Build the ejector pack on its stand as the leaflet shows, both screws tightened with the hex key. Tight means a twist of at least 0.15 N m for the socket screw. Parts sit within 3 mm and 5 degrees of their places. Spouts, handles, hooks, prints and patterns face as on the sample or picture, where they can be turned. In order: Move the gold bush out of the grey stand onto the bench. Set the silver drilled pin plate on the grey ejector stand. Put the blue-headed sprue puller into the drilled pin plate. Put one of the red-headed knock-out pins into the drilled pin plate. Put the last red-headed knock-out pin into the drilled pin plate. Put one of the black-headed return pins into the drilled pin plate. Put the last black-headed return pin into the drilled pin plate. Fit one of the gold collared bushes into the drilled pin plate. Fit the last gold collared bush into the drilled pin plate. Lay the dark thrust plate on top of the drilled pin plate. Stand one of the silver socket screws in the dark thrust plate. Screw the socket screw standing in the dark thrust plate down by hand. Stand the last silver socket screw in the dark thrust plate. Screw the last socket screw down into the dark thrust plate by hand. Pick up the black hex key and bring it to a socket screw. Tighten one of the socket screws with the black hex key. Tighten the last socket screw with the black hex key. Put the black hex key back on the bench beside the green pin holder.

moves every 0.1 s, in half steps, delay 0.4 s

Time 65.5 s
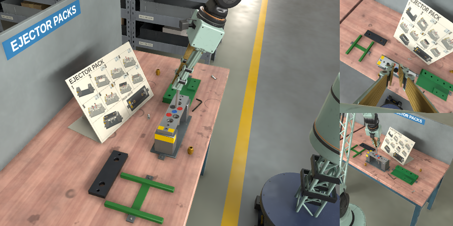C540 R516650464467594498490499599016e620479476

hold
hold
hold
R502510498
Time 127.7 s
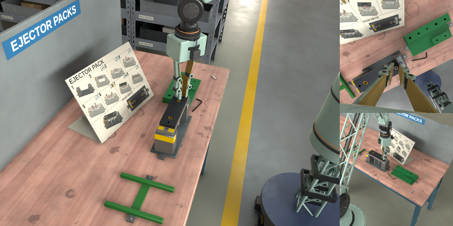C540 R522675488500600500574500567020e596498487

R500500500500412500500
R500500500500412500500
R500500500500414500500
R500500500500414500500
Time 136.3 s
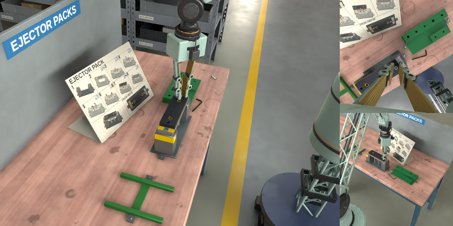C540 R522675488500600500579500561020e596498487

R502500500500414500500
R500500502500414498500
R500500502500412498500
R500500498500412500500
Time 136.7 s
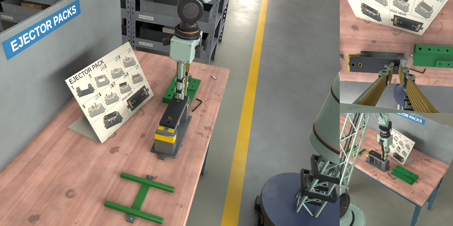C540 R522675488500600500536500593019e596498487

R502500500500412500500
R500498500500414500500
R498500500500414500500
R500500500500414500500
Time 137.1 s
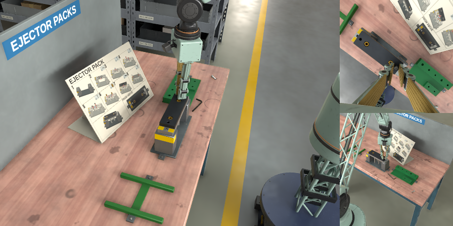C540 R522675488500600500467500594020e596498487

R502500500500412500500
R500500500500412500500
R500500500500412500500
R500500500500414500500
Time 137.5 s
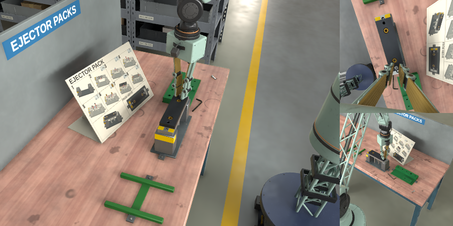C540 R522674488500600500418500557020e596498487

R500500500500414500500
R500500500500414500500
R500500500500412500500
R500500500500412500500
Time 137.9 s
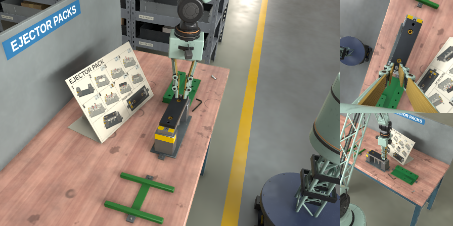C540 R522675488500600500400500498020e596498487

R500500500500412500500
R500500500500414500500
R500500500500420500500
R500500500500440500500
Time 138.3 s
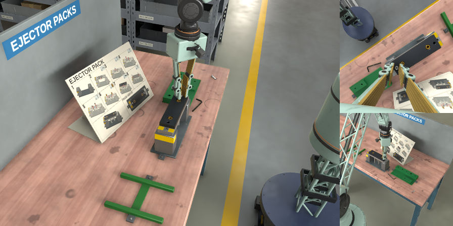C540 R522675488500600500420500440020e596498487

R500500500500462500481
R500500500500482500500
R500500500500502500500
R500500500500538500500
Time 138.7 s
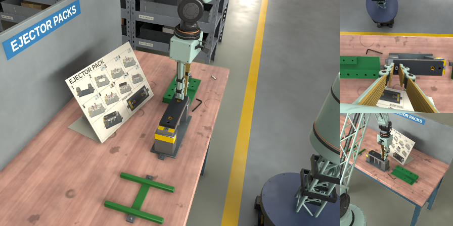C540 R522675488500600500467500406020e596498487

R500500500500570500500
R500500500500586500500
R500500502500588500500
R500500502500588500500
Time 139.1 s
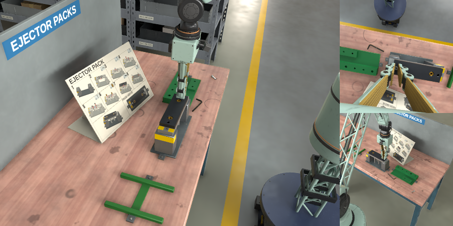C540 R522675488500600500474500403012e596498487

R500498502500588500500
R500498502500588500500
R500498502500586500500
R500498502500586500500
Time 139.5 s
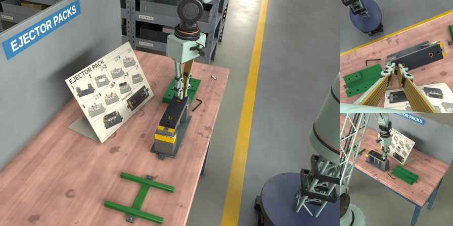C540 R522675488500600500424500435011e596498487

R502498502500588500500
R502498502500588500500
R502500502500588500500
R502500502500586500500
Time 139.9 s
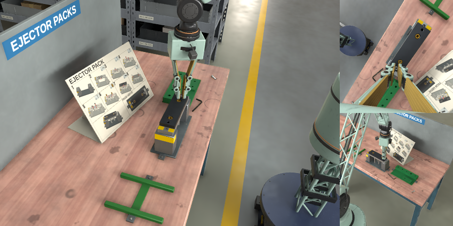C540 R522675488500600500400500492010e596498487

R502500502500586500500
R502498502500586500500
R504498502502588500500
R504498502502588500500
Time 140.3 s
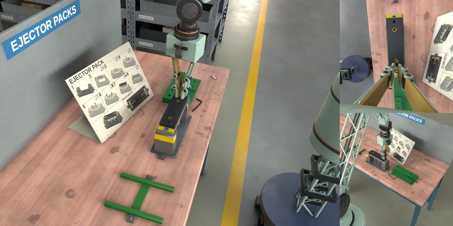C540 R521675488500600500415500552010e596498487

R504498502500588500500
R504498502502586500500
R504500500502586500500
R504498500500588500500
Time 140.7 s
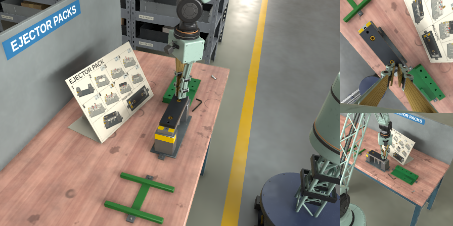C540 R521675488500600500461500592010e596498487

R504498500500588500500
R504498500502586500500
R504498500500586500500
R502498500500588500500
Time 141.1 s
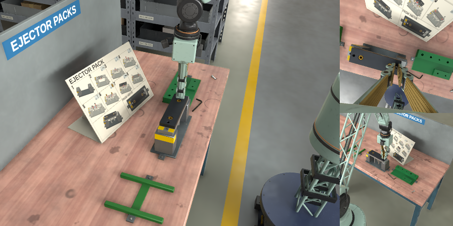C540 R521675488500600500522500598010e596498488

R502498500500588498500
R502498498500588500500
R502500498500586500500
R502500498500586498500
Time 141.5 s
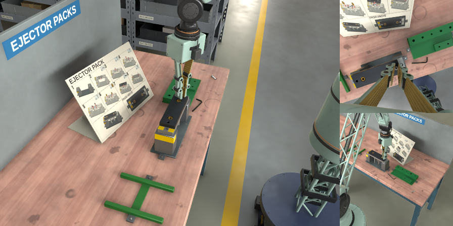C540 R521675488500600500569500572010e596498488

R502500500500588500500
R502498500500588500500
R500498500500586500500
R500498498500586500500
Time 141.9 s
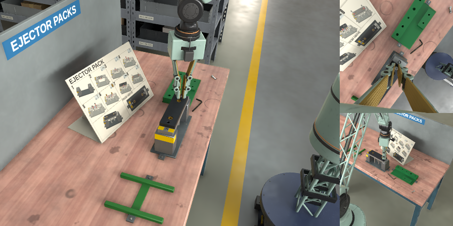C540 R522675488500600500599500510010e596498487

R500498498500588500500
R500498500500588500500
R500500500500586500500
R500500500500576500500
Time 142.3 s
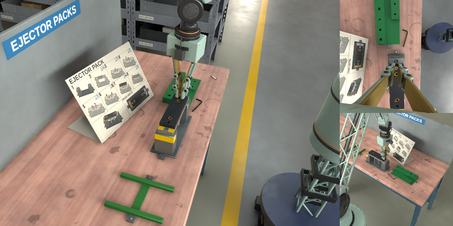C540 R522675488500600500587500450010e596498487

R500498500500554500500
R500498500500534500510
R500498500500518500509
R500498500500508500500
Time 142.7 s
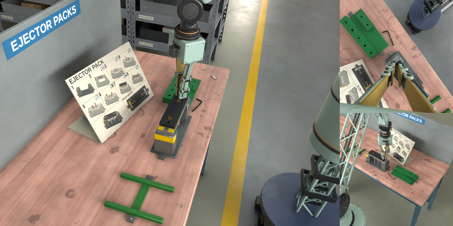C540 R522675488500600500541500409010e596498487

hold
hold
hold
hold
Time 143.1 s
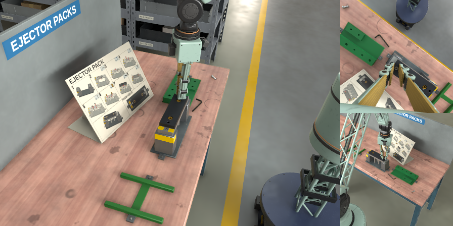C540 R522675488500600500520500402020e596498487

R500500500500466500500
R500500500500434500500
R500500500500416500500
R500500500500414500500
R500500500500416500500
R500500500500416500500
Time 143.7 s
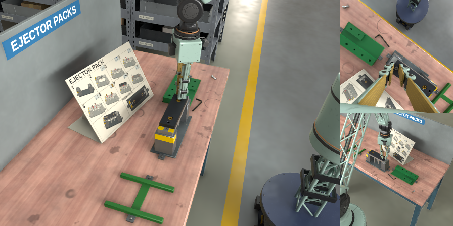C540 R522675488500600500527500404020e596498487

R500500500500416500500
R500500500500416500500
R500500500500416500500
R500500500500416500500
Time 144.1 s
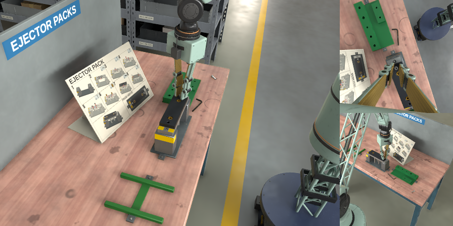C540 R522675488500600501577500436020e596498487

R500500500500416498500
R500500500500416498500
R498500500500414500500
R500500500500416500500
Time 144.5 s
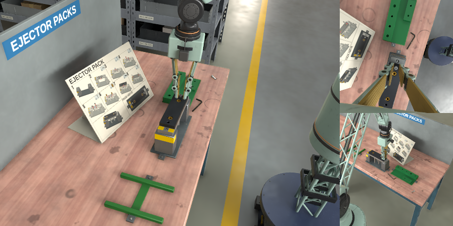C540 R522675488500600500600500491020e596498487

R500500500500416500500
R500500500500416500500
R500500502500416500500
R500498500500416500500
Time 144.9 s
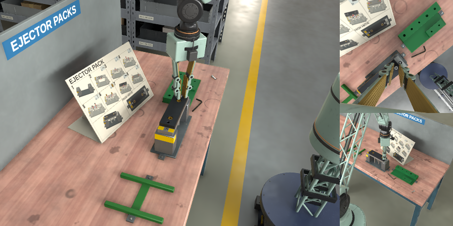C540 R522675488500600500587500549020e596498487

R500500500500416500500
R500500500500416500500
R500500500500416500500
R500500500500416500500
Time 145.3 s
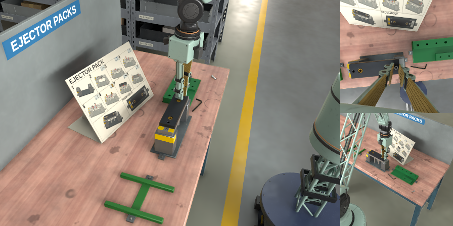C540 R522675488500600500544500590020e596498487

R500500500500416500500
R500500500500416500500
R500500500500416500500
R500500500500416500500
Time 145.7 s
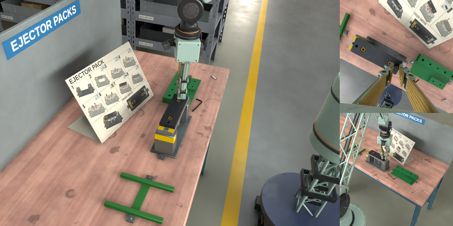C540 R522675488500600500492500600020e596498487

R500500500500416500500
R500500500502416500500
R500500500502416500500
R500498500500416500500
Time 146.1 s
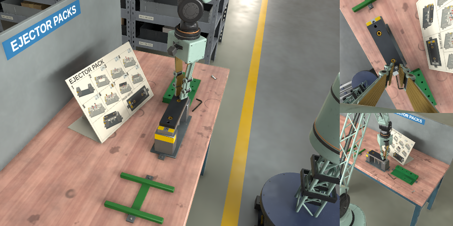C540 R522675488500600500431500572020e596498488

R500498500500416500500
R500500500500418500500
R500500500500434500500
R500500502500456500480
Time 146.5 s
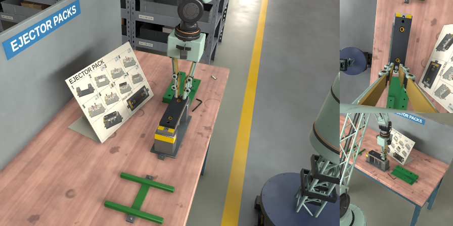C540 R522675488500600500402500521020e596498487

R500500500500476500500
R500500498500490500500
R500500500500522500500
R502500500500558500500
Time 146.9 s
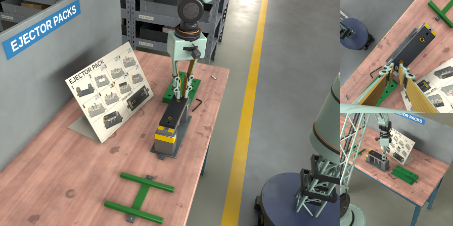C540 R522674488500600500405500470020e596498487

R500500500500580500500
R500500500500586500500
R500500500500586500500
R500500500500584500500
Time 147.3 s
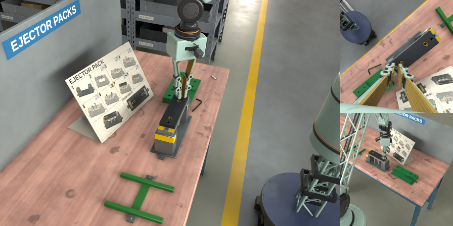C540 R522674488500600500408500460012e596498487

R502500500500584500500
R502500500500584500500
R502500500500584500500
R500500500500584500500
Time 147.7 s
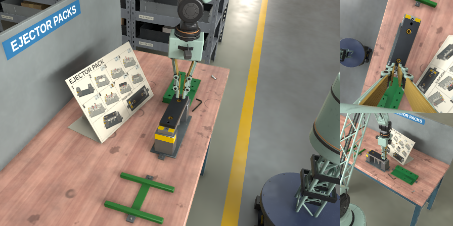C540 R522675488500600500402500517011e596498487

R500500500500584500500
R502500500500584500500
R502500500500584500500
R502500500500584500500
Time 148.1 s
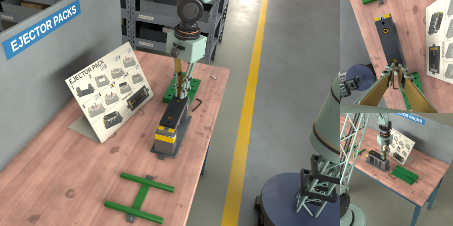C540 R522675488500600500424500565011e596498487

R502500500500584500500
R502500500500584500500
R502500500500582500500
R502500500500584500500
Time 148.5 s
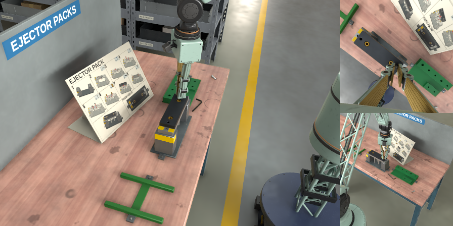C540 R522675488500600500481500598011e596498487

R502500500500584500500
R502500500500584500500
R502500500500584500500
R502500500500586500500
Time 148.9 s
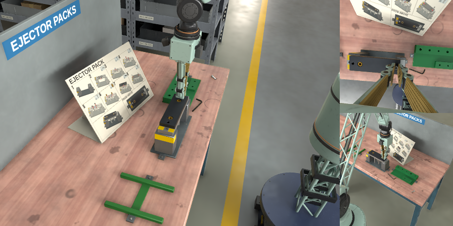C540 R522675488500600500540500592011e596498487

R502500500500586500500
R502500500500584500500
R502500500502584500500
R502500500502584500500
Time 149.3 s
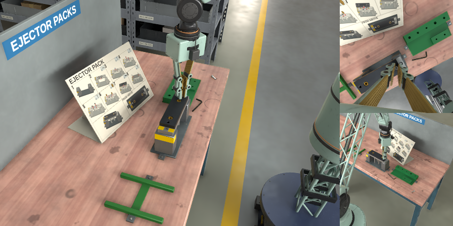C540 R522675488500600500585500553011e596498487

R502500500500584500500
R502500500500584500500
R502500500500584500500
R502500500500584500500
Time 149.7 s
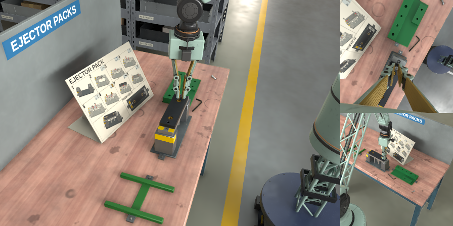C540 R522675488500600500600500495011e596498487

R502500500500584500500
R502500500502584500500
R502500500502570500500
R502500500500550500510
